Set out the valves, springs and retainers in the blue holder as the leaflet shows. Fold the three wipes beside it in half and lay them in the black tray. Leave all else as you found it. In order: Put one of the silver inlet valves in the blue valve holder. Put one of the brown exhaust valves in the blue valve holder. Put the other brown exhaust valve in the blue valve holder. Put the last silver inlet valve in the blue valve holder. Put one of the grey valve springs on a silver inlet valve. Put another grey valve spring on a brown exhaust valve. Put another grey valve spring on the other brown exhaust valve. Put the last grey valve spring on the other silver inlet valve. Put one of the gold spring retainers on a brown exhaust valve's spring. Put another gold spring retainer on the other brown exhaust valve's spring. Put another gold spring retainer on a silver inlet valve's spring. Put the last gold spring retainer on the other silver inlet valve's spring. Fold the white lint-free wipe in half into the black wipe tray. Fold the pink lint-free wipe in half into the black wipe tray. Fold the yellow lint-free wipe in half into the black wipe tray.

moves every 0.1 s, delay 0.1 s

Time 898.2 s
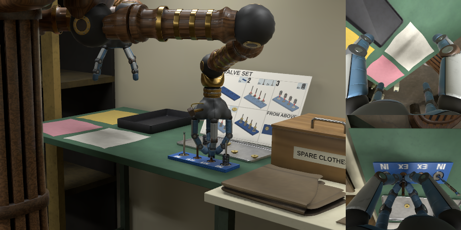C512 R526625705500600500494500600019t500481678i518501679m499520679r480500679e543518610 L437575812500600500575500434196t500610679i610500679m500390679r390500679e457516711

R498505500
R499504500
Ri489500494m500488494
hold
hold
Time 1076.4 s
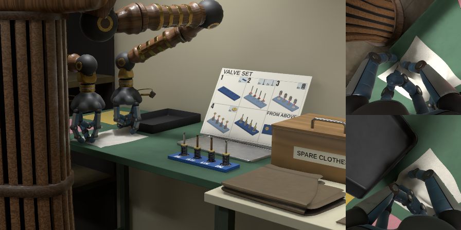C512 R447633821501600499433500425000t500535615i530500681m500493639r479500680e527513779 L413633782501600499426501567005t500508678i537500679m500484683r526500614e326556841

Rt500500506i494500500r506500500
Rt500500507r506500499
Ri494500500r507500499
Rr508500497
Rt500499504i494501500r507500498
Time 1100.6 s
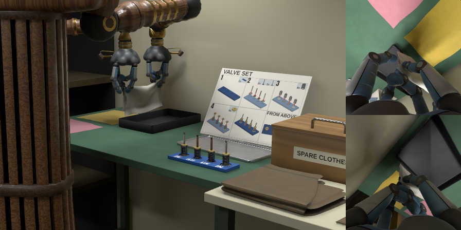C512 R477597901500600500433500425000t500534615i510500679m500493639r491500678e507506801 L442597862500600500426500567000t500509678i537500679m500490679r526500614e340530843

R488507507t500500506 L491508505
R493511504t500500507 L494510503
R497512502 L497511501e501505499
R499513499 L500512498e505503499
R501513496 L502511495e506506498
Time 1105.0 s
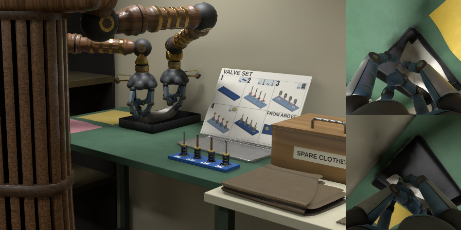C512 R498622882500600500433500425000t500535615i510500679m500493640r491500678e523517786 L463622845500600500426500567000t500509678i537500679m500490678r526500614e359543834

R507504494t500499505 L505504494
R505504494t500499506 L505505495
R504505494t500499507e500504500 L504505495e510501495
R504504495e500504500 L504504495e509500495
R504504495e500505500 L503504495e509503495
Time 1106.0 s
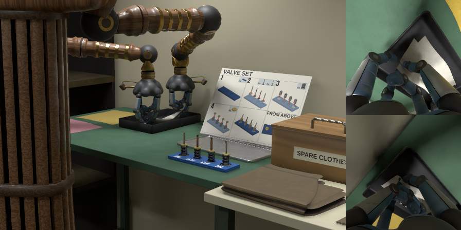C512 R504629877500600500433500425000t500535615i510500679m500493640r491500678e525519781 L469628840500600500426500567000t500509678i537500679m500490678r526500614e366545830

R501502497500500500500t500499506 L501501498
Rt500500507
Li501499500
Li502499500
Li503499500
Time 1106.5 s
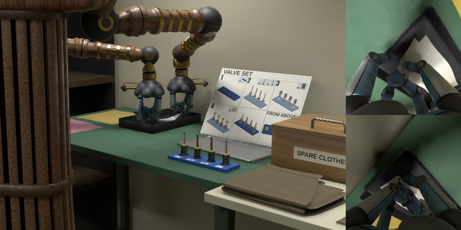C512 R505630876500600500433500425000t500535615i510500679m500493639r491500678e526520781 L470629840500600500426500567000t500509678i536500679m500490678r526500614e366545830

Rt500499505
Rt500498504 Li504499501
Li505498502
Rt500499505
Rt500500506 Li506498503
Rt500500507
hold
Li503499501
Li502500500
Rt500499505 Lt500509501i502500499m500494501
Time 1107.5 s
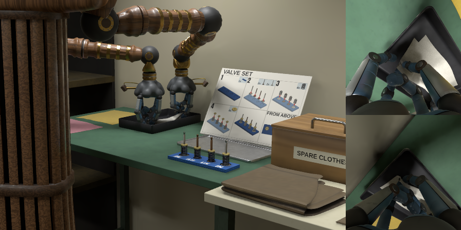C512 R505630876500600500433500425000t500535615i510500679m500493640r491500678e526520781 L470629840500600500426500567000t500509678i538500680m500490678r526500614e366545830

Rt500499504 Li502500498
Lt500507501i502500498
Rt500499505 Lm500494501
Rt500499506 Li504500502m500494500
Rt500499507 Li503500502m500494500
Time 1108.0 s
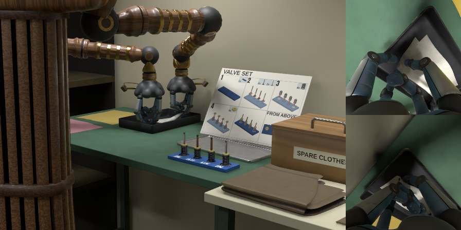C512 R505630876500600500433500425000t500535615i510500679m500493639r491500678e526520781 L470629840500600500426500567015t500517679i536500677m500483679r526500614e366545830

Li500499502m500494500
Li499499502m500494500
Lm500494500
Rt500499505 Li500499502
Rt500499504 L499500499i502500501
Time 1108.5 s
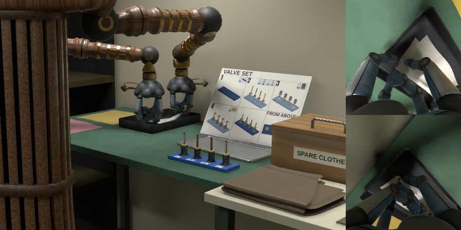C512 R505630876500600500433500425000t500535615i510500679m500493640r491500678e526520781 L470629839500600500426500567023t500517679i535500679m500475679r526500614e366545830

Li505500501
Rt500499505 Li506501500
Rt500500506i506500501r494500501 Li506501499
Rt500500507
Ri506500501 Li507501500
Ri506500501r495500501 Li507501501
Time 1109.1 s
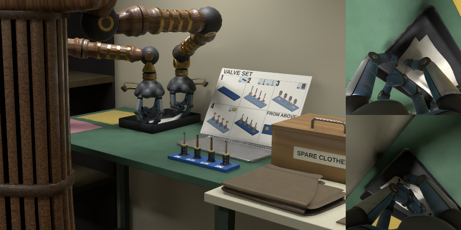C512 R505630876500600500433500425000t500535615i513500679m500493639r488500678e526520781 L470629840500600500426500567025t500517679i536500678m500473679r526500614e366545830

Ri506500500 Li508501503
Rt500499504i506500500 Li505501503
Ri506500500 Li502500502
Ri506500500 Li500500502
Rt500499505i506500500 Li499499502
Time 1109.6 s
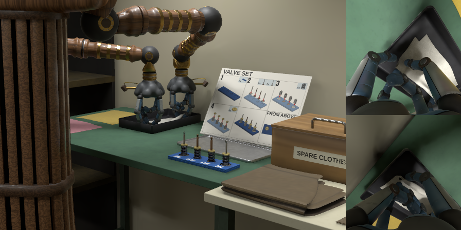C512 R505630876500600500433500425000t500535615i522500679m500493640r483500679e526520781 L470629840500600500426500567025t500517679i538501679m500473679r526500614e366545830

Rt500499506 Li498499501
Rt500499507i502500500 Li497498500
Li498498498
Li502499499
Li506500499
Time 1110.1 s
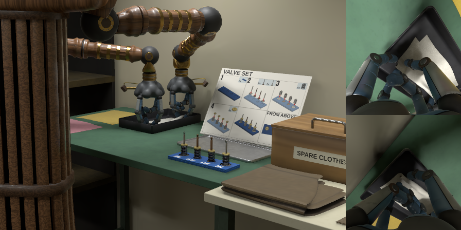C512 R505630876500600500433500425000t500535615i527500679m500493639r483500679e526520781 L470629839500600500426500567025t500517679i535499680m500473679r526500614e366545830

R501498498t500499505 L500498498i506502499
R502497496t500499504 L502498496i507503500
R503496495 L504497495i508503502
R504495495t500499505 L505496495
R504493495t500499506 L504495495i501499502
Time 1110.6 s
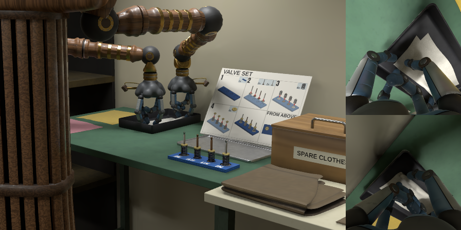C512 R507629875500600500433500425000t500534614i527500679m500493639r483500679e527519779 L472629838500600500426500567025t500517679i541502679m500473679r526500614e368545829

R502492496t500500507 L503493496i496498501
R500488498 L502489497i495498500
R500485499e499494501 L500486498i496499499
R500484498e499492501 L499485498
R499483498t500499505e499493501 L499484498
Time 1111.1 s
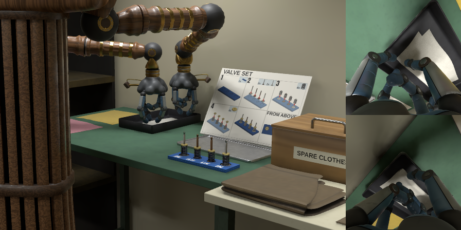C512 R508623874500600500433500425000t500535615i527500679m500493640r483500679e528515777 L473624837500600500426500567025t500517679i538500679m500473679r526500614e369543829

R499482499t500498504 L500483499
R499483499 L500483499
R499485499t500499505 L500484498e505490499
R499485499t500500506 L499485498
R499488499t500500507 L499488499
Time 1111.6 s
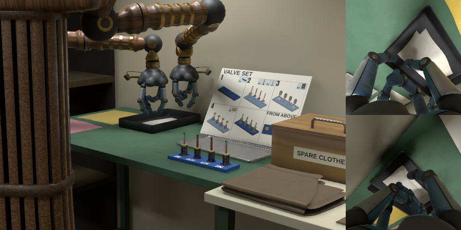C512 R508615874500600500433500425000t500534614i527500679m500492639r483500679e528511776 L474616837500600500426500567025t500517679i538500679m500473679r526500614e369538830

R499492499 L499492499
hold
hold
Rt500499505
Rt500499504
hold
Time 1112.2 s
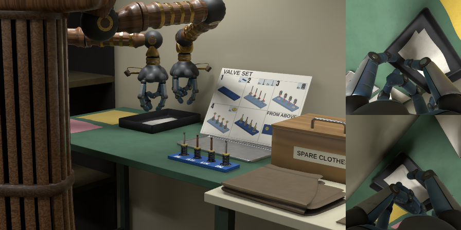C512 R508612874500600500433500425000t500535615i527500679m500493639r483500679e528509776 L474612836500600500426500567025t500517679i538500679m500473679r526500614e369537830

Rt500499505
Rt500499506
Rt500499507
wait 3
Rt500499505
Rt500499504
hold
Rt500499505 Lt500493500m500506500
Rt500499506
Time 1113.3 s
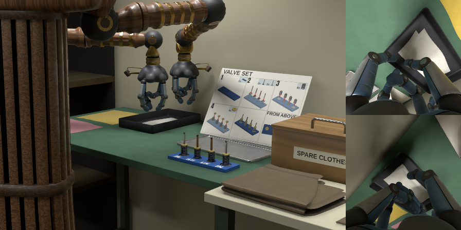C512 R508612874500600500433500425000t500535614i527500679m500493640r483500679e528509776 L474612836500600500426500567025t500517679i538500679m500473679r526500614e369537830

Rt500500507 Lt500494500m500506500
Lm500504500
hold
hold
Rt500499505
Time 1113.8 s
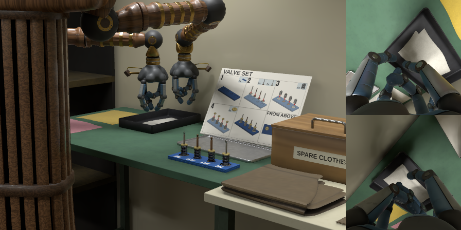C512 R508612874500600500433500425000t500535614i527500679m500493639r483500679e528509776 L474612836500600500426500567011t500510679i538500679m500480679r526500614e369537830

Rt500498504
hold
Rt500499505
Rt500500506
Rt500500507
hold
L497500501
L494501504501500499500
Rt500499505 L491503507503500498500
Rt500499504 L488505511504500497500
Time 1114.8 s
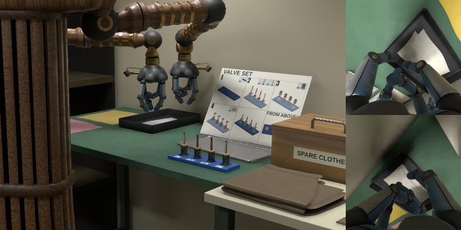C512 R508612874500600500433500425000t500535615i527500679m500493640r483500679e528509776 L473613838501600501426500567010t500510679i538500679m500480679r526500614e366537832

L486506513504500496500
Rt500499505 L486506515504500496500
Rt500499506 L486506515504500496500
Rt500499507 L486506514504500496500e483504507
L486507513504500496500e483503507
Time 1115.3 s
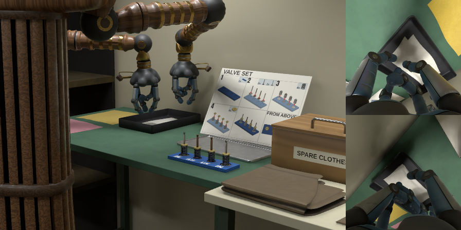C512 R508612874500600500433500425000t500535615i527500679m500493639r483500679e528509776 L466617847508599509426500567010t500510679i538500679m500480679r526500614e355540837

L487508512504500496500
L490510509503500497500
Rt500499505 L493512506
Rt500499504 L495513503
L497513501
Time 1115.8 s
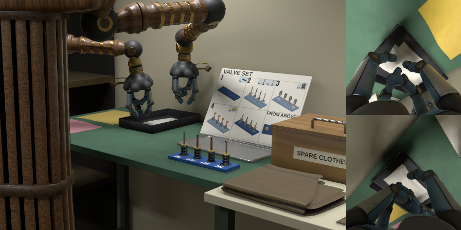C512 R508612874500600500433500425000t500535615i527500679m500493640r483500679e528510776 L461622852513598514426500567010t500510679i538500679m500480679r526500614e348543839

Rt500499505 L498512499
Rt500499506 L499509499
Rt500500507 L499506499
L499504499
L499502499
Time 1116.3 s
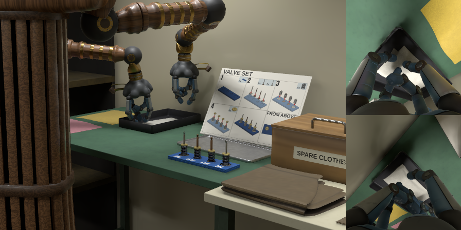C512 R508612874500600500433500425000t500535615i527500679m500493639r483500679e528510776 L461629853513598514426500567010t500510679i538500679m500480679r526500614e348547838

L499502499
Rt500499505 L499502499
Rt500498504 L499502499
hold
Rt500499505
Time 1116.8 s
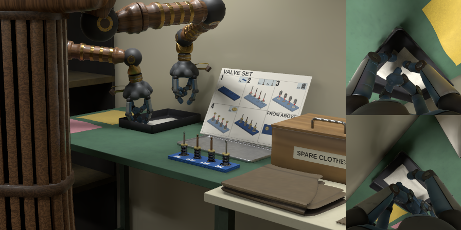C512 R508612874500600500433500425000t500535615i527500679m500493640r483500679e528510776 L461630853513598514426500567010t500510679i538500679m500480679r526500614e348547838

Rt500500506
Rt500500507
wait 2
Rt500499507
Rt500499505
Rt500499504
hold
Rt500499505
Rt500499506 L499500499
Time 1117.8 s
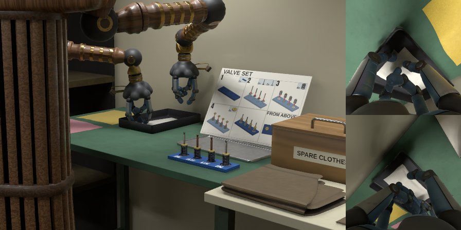C512 R508612874500600500433500425000t500535615i527500679m500493639r483500679e528510776 L461631853513598514426500567010t500510679i538500679m500480679r526500614e348547838

Rt500499507 L499501499
hold
L498499499
Li499500500
Rt500499505
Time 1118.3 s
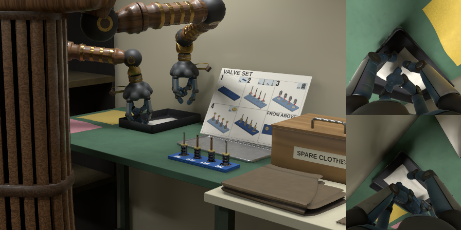C512 R508612874500600500433500425000t500535615i527500679m500493640r483500679e528510776 L461631853513598514426500567010t500510679i537500679m500480679r526500614e348548838

Rt500499504
hold
Rt500499505
Rt500499506 Li501500500
Rt500500507
hold
L499499500e504498499
L498499501e503496500
Rt500499505 L498499502e502500499
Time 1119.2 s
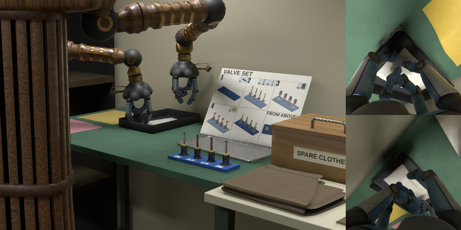C512 R508612874500600500433500425000t500535615i527500679m500493640r483500679e528509776 L461631853513598514426500567010t500510679i537500679m500480679r526500614e348547838

Rt500498504 L498499502e502502499
L498499502
Rt500499505 L497499502
Rt500500506 L497498503
Rt500500507 L498499502
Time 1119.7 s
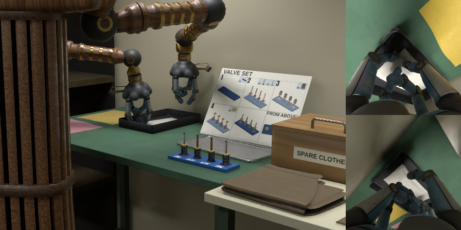C512 R508612874500600500433500425000t500535615i527500679m500493639r483500679e528510776 L460631855513598514426500567010t500510679i537500679m500480679r526500614e347547838

L498499502
L498499502
Rt500499507 L498499503
Rt500499505 L498499502
Rt500499504 L497499502
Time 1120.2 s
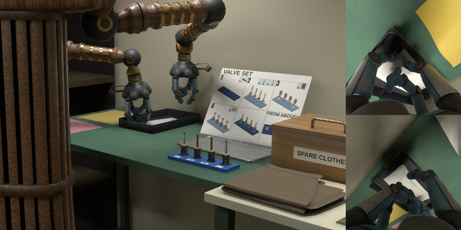C512 R508612874500600500433500425000t500535615i527500679m500493640r483500679e528510776 L460631857513598514426500567010t500510679i537500679m500480679r526500614e347547838

L497499502
Rt500499505 L498499503
Rt500499506 L498499503
Rt500499507 L498499502
L498499501
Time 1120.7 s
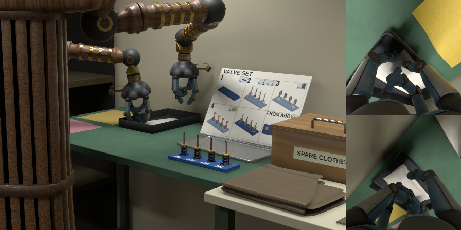C512 R508612874500600500433500425000t500535615i527500679m500493639r483500679e528510776 L459631858513598514426500567010t500510679i537500679m500480679r526500614e347547838

hold
hold
Rt500499505
Rt500499504
hold
Rt500499505
Rt500499506
Rt500500507
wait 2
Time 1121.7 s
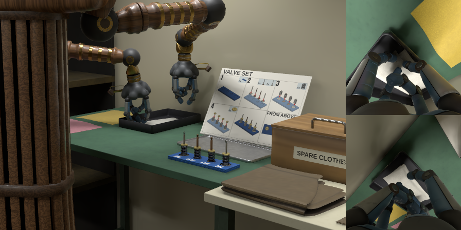C512 R508612874500600500433500425000t500535615i527500679m500493639r483500679e528510776 L459631859513598514426500567010t500510679i537500679m500480679r526500614e346547838

L499499498
Rt500499505 L499499496
Rt500498504 L500499495
L500499495
Rt500499505 L500499495
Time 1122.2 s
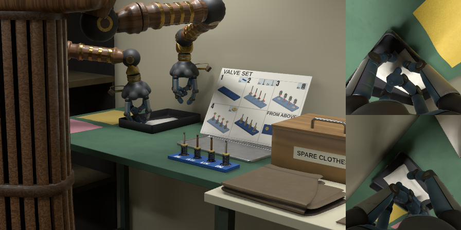C512 R508612874500600500433500425000t500535614i527500679m500493639r483500679e528510776 L459631857513598514426500567010t500510679i537500679m500480679r526500614e347547838

Rt500500506 L499499495
Rt500500507 L499499495
L500499495
L500499495
Rt500499507 L500499495
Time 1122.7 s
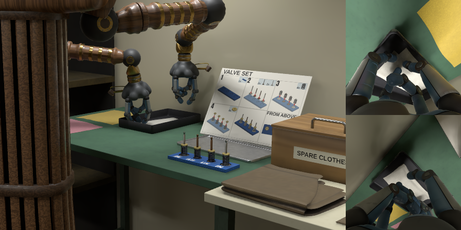C512 R508612874500600500433500425000t500535615i527500679m500493639r483500679e528510776 L460631855513598514426500567010t500510679i537500679m500480679r526500614e347547838

Rt500499505 L500499495
Rt500499504 L500498495
L499494496
Rt500499505 L499489498
Rt500499506 L499486499e503491501
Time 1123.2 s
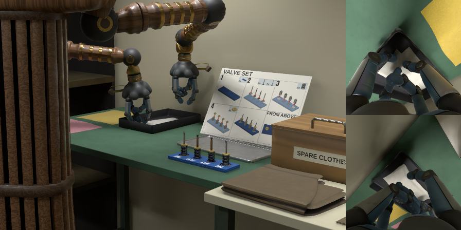C512 R508612874500600500433500425000t500535615i527500679m500493639r483500679e528510776 L460629853513598514426500567010t500510679i537500679m500480679r526500614e347547838

Rt500499507 L499485499
L499484498499500501500
L499484496498500502500
L500481495496500504500
Rt500499505 L501480493494500505500
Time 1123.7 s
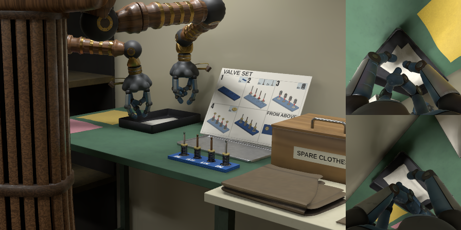C512 R508612874500600500433500425000t500535615i527500679m500493640r483500679e528509776 L460620852510599511426500567010t500510679i537500679m500480679r526500614e349541839

Rt500499504 L501480492494500506500
L501481492494500506500
Rt500499505 L501484494495500504500
Rt500499506 L499488496496500503500
Rt500500507 L498494497
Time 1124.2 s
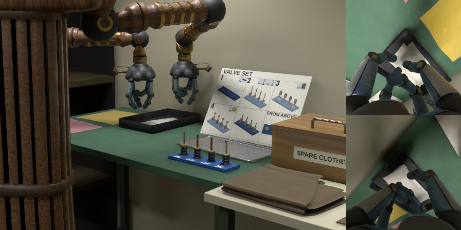C512 R508612874500600500433500425000t500535614i527500679m500493639r483500679e528509776 L460611849501600500426500567010t500510679i537500679m500480679r526500614e356537837

hold
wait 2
Rt500499505 L499499499
Rt500498504
hold
Rt500499505
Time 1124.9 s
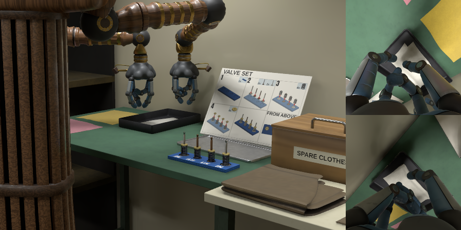C512 R508612874500600500433500425000t500535614i527500679m500493640r483500679e528509776 L460611848500600500426500567010t500510679i537500679m500480679r526500614e356537837

Rt500500506 Lt500508500m500494500
Rt500500507
Lt500508500m500494500
Lt500509500m500494500
Rt500499507 Lt500509500m500494500
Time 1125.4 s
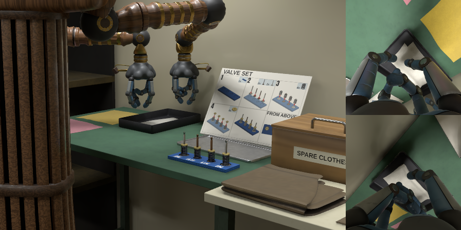C512 R508612874500600500433500425000t500535615i527500679m500493639r483500679e528509776 L460611848500600500426500567025t500518679i537500679m500474679r526500614e356537837

Rt500499505 Lt500509500m500494500
Rt500498504 Lt500509499m500494499
Lt500509499m500494499
Rt500499505 Lt500509499m500494499
Rt500500506 Lt500512500m500493500
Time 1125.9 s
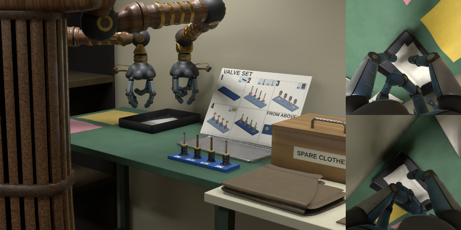C512 R508612874500600500433500425000t500534614i527500679m500493639r483500679e528509776 L460611848500600500426500567051t500535678i537500679m500465678r526500614e356537837

Rt500500507 Lt500513501m500492500
Lt500509501m500491501
Lm500492501
Rt500499507i506500499r494500500
Rt500499504
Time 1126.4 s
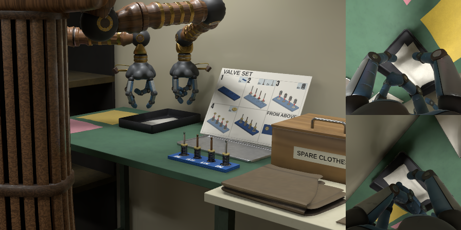C512 R508612874500600500433500425000t500535615i527500679m500493640r483500679e528509776 L460611848500600500426500567073t500547679i537500679m500454679r526500614e356537837

Ri506500499r494500500
Ri506500499r494500500
Rt500499505i507500500r494500500
Rt500499506i508500501r494500500
Ri509500501r494500499
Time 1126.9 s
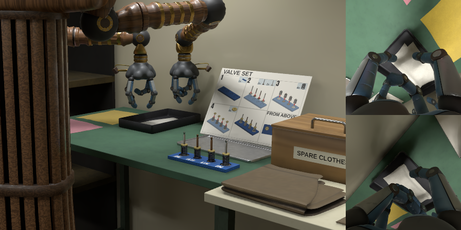C512 R508612874500600500433500425000t500535615i538500678m500493639r472500679e528509776 L460611848500600500426500567075t500547679i537500679m500453679r526500614e356537837

Rt500500507i509500501r494500499
Rr494500499
Rr493500499
Rt500499504r492500500
Rt500498504r491500501
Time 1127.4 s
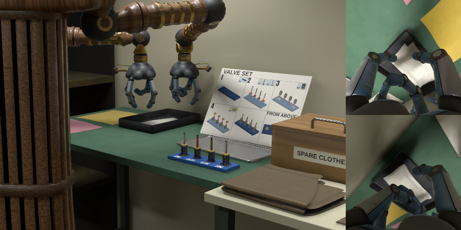C512 R508612874500600500433500425000t500535615i547500679m500493640r464500677e528509776 L460611848500600500426500567075t500547679i537500679m500453679r526500614e356537837

Rr490500502
Rt500499505
R495498499t500499506 L495499498e500499500
R490498498t500500507 L490499498e494497503
R481499498e495499508 L482499497
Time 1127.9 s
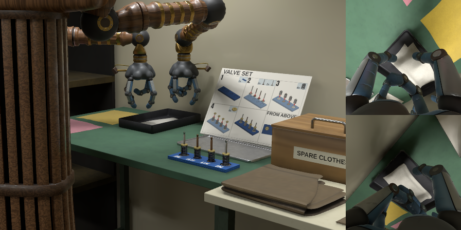C512 R507612874500600500433500425000t500535614i547500679m500493639r454500679e528509776 L459611848500600500426500567075t500547679i537500679m500453679r526500614e355536837

R472499498500501500500 L474500495
R462498498t500499507 L467499495500501500500
R456499497500501500500t500499505e491501514 L461500494
R454498497t500498504e489498516 L458499493
R453498497500501500500e488499517 L456500492499501500500
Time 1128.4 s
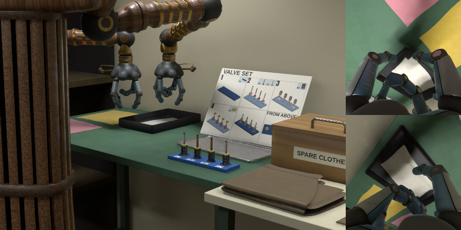C512 R486612873500600500432500427000t500535615i547500679m500493640r454500679e524507782 L440611846501600501426500568075t500547679i537500679m500453679r526500614e335538843

R453499497t500499505e487500518 L455500492499502501500
R453499497500501500500t500500506e486502519 L456500493
R453499497t500500507e484503521 L456500493499501501500
R453499497500501501500e483502521 L456500492
R453499497e482502521 L456500493500501501500
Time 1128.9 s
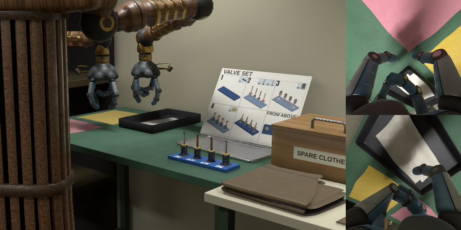C512 R462612872501600501431501428000t500535615i547500679m500493639r454500679e518506790 L418612842501600501428500569075t500547679i537500679m500453679r526500614e316539846

R453499497500501500500t500499507e480505523 L455500493500501501500
R453499497500501500500t500499505e478503523 L456500493499501501500
R452499497t500498504e477504523 L456500493499501500500
R453499497500501500500e476506523 L456500493499502500500
R453498497t500499505e474505523 L456500493
